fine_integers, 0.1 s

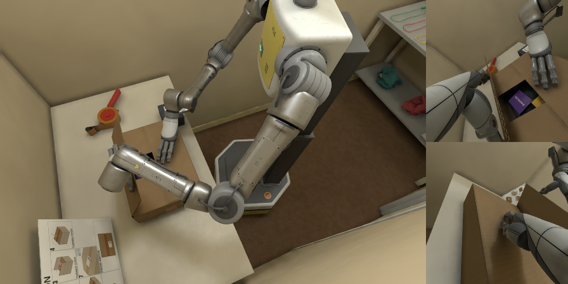R 498 109 868, 4 14 -99, 27 95 14, 38, tips 31 105 99, 29 155 104, 5 165 111, -19 156 106. L 656 279 991, 0 -2 -100, -37 93 -2, 104, tips 6 39 114, 22 -144 111, 6 -143 112, -12 -143 108. Base. Camera 365 669 1886, -5 -49 -87, -100 6 2
49759,10900,86769,4301,30860,2201,3823,3073,10540,9928,2862,15464,10433,460,16503,11070,-1875,15599,10567,65550,27858,99084,-5985,30826,-268,10370,570,3943,11446,2208,-14374,11125,628,-14297,11230,-1170,-14308,10807,0,0,0

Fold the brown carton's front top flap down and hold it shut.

49651,10711,86221,4268,30889,1875,4848,2770,9431,11145,2882,15472,10475,557,16395,11182,-1878,15585,10612,63213,26948,97070,-5749,30897,-100,10360,574,3978,11416,3057,-14122,11341,640,-14212,11207,-1167,-14264,10861,5,-5,-3
